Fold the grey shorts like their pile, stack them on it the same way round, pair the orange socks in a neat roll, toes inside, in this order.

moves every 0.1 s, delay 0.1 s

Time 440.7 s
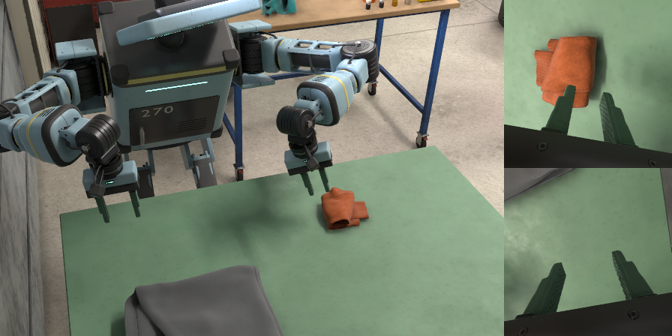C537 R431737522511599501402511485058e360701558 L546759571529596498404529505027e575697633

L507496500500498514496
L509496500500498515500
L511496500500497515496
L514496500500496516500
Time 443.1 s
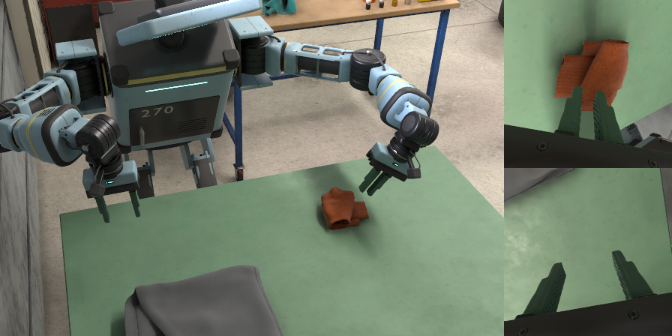C537 R431737522511599501402511485058e360701558 L576762573447585496415447493015e584711649

L500515500499497503500
L500515500500497502500
L499514500500497502500
L499514500
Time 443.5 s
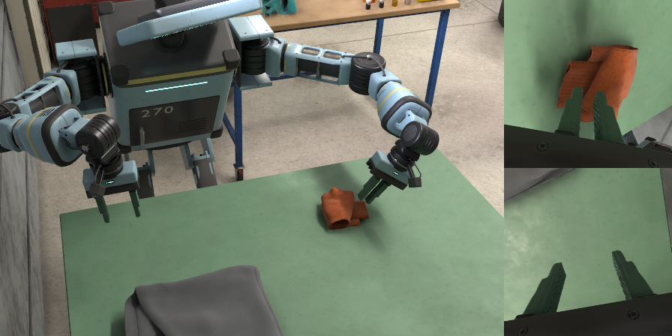C537 R431737522511599501402511485058e360701558 L575769573444582493418443490015e584715650

L499513500
L498512500
L497510499
L496507499500500500507e500499498
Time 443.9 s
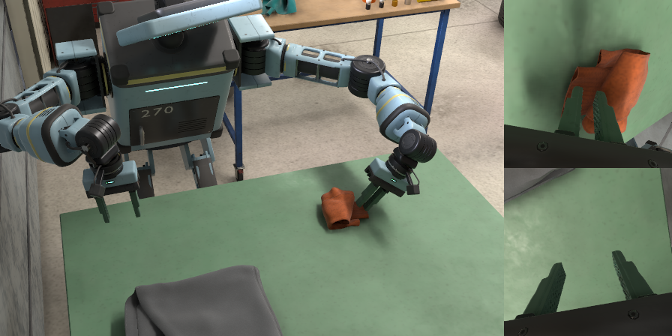C537 R431737522511599501402511485058e360701558 L575774573443582492419443489015e584717650

L496503499
L496499500500500501512
L497498500500500502500
L498499500500500502508
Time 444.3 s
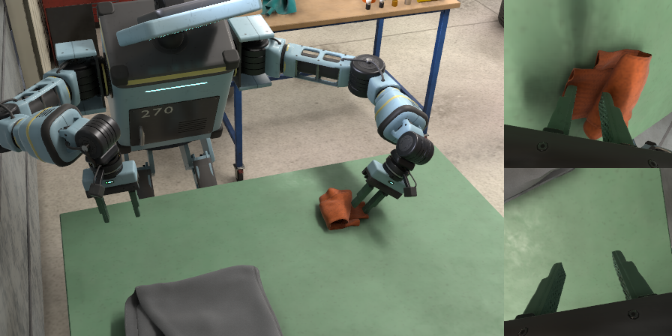C537 R431737522511599501402511485058e360701558 L573775573442581492419442489029e584717650

L497497499500500502500
L496498500500500502508
L496497500500500502500
L496498500500500502509
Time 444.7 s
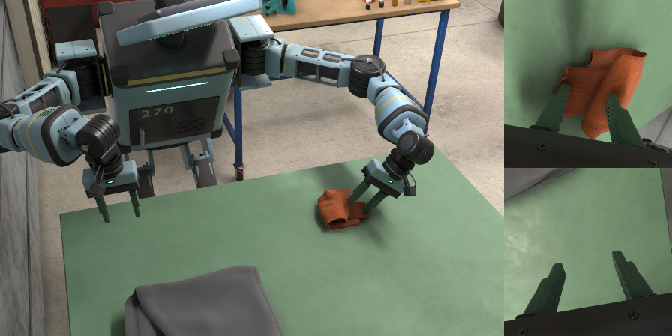C537 R431737522511599501402511485058e360701558 L572773572440580492421439489045e584717650

L496498499500499500500
L496499499500499498509
L496499499500499496500
L496500500501499495509
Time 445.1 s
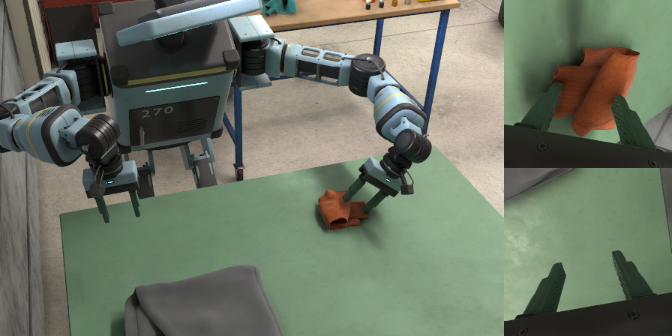C537 R431737522511599501402511485058e360701558 L570772572442581491420441488062e584716651

L495499499501499494500
L495501499501498493509
L495500499501498493500
L495501499501499493507
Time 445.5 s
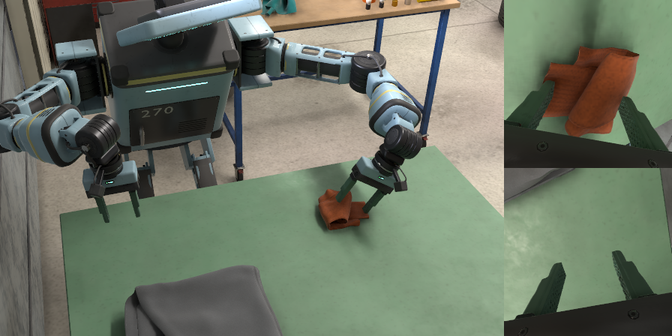C537 R431737522511599501402511485058e360701558 L568772572449586491415449486080e584715652

L495501498501499493500
L495501499501499493508
L495501499501499494500
L496502499501499494506
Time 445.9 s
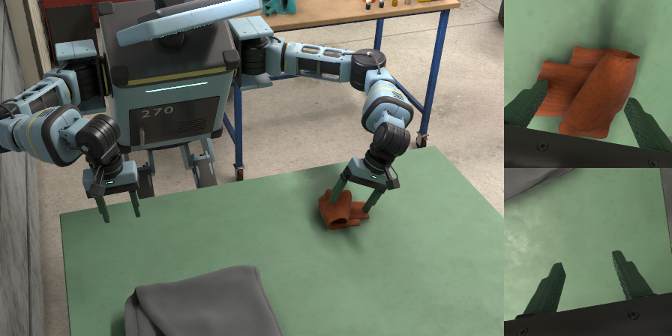C537 R431737522511599501402511485058e360701558 L565772571459591492411458484095e584713652

L496502498501499493500
L495502498502499492508
L495502498502499492500
L496503499501499493500e499495497
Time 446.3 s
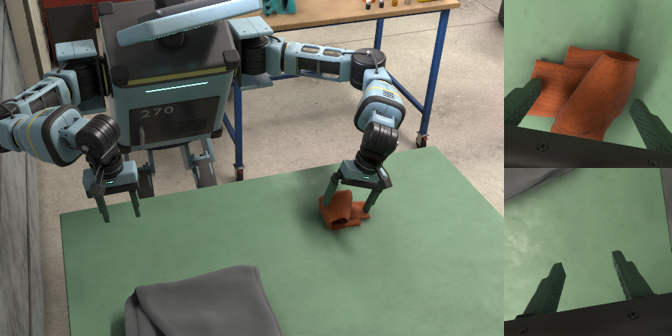C537 R431737522511599501402511485058e360701558 L563773570471596494406470481109e584712650

L498502500501499496500e499495498
hold
hold
L500501500
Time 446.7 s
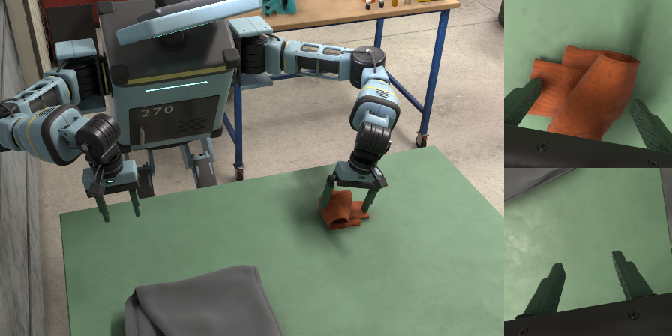C537 R431737522511599501402511485058e360701558 L563773570475597495406474480109e584710649

hold
hold
hold
L501494500500500501494
L502488501499501502500
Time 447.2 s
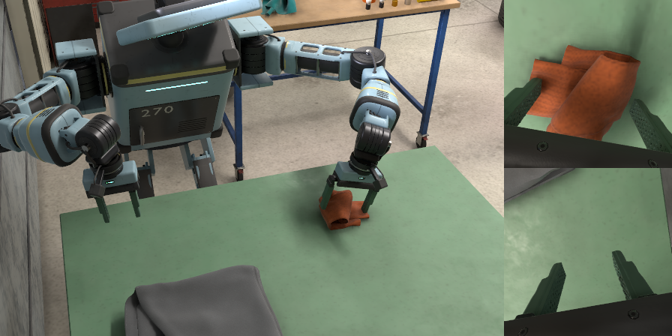C537 R431737522511599501402511485058e360701558 L563773570474596495406473480103e584710649

L503486502499501503494
L503487502500501504500
L504489501499501504493
L505492501499501505500
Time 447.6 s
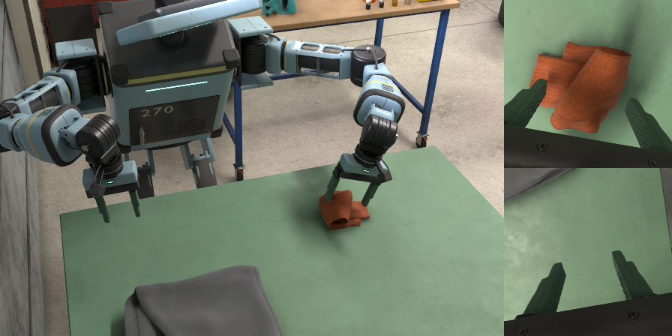C537 R431737522511599501402511485058e360701558 L564767571469595494407469482091e584709651

L506495501499501506493
L507496501499501507500
L508497502499501509493
L508497502498501510500
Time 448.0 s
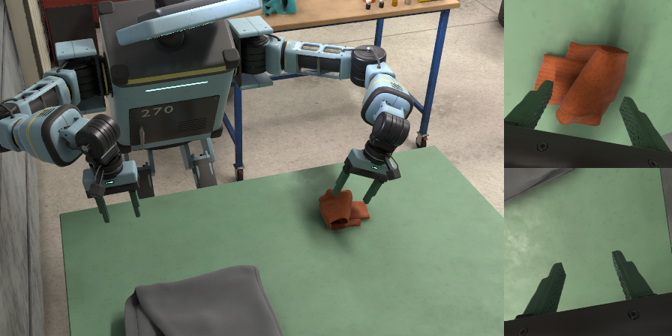C537 R431737522511599501402511485058e360701558 L567765571460591493410460484077e584710652

L509497502498501510493
L509497502499501509500
L508498501499501507493
L507500501499501505500
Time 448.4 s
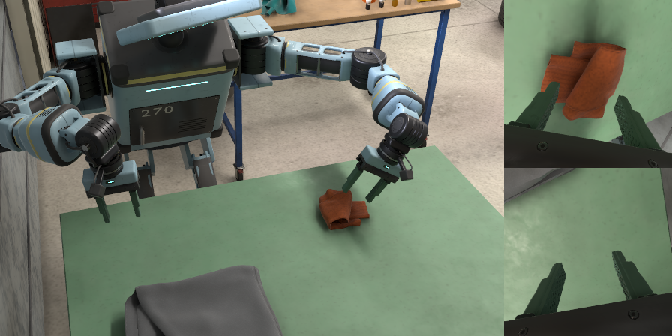C537 R431737522511599501402511485058e360701558 L571764572447585491417447486063e585712652

L506502501500501502493
L505505501500501499500
L504509501500501497493
L504512501501501496500
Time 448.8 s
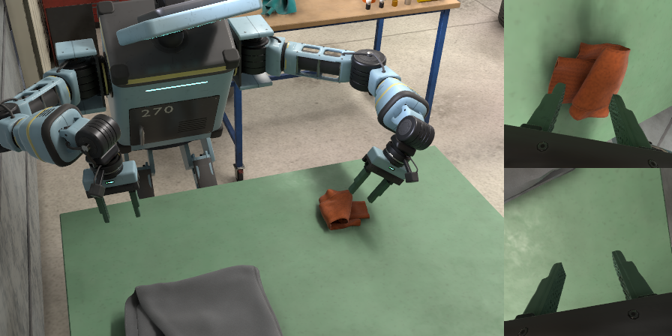C537 R431737522511599501402511485058e360701558 L573765573446584492417445488049e584713652

L504513500501501496493e499499498
L503514500500501497500
L501514500500500497493
L499514500
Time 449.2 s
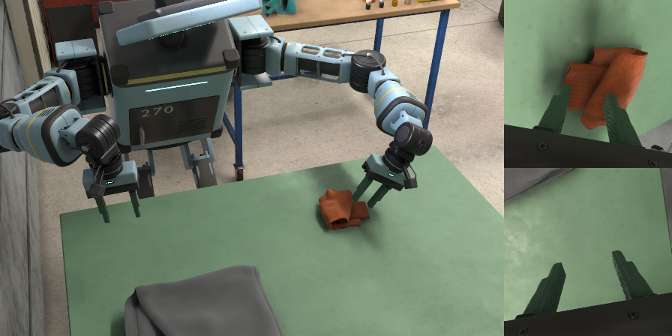C537 R431737522511599501402511485058e360701558 L575771573450586493414450488035e584714651

L498512500500500497493
L498509499500500497500
L498505499501500496500
L497502500501500494500
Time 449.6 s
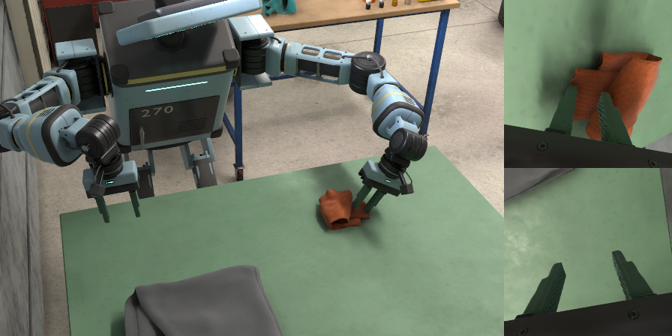C537 R431737522511599501402511485058e360701558 L574776573454588494412453488026e584715651

L496501500501500492500
L497500500501500490506
L496500499501500491500
L496500499501499492509
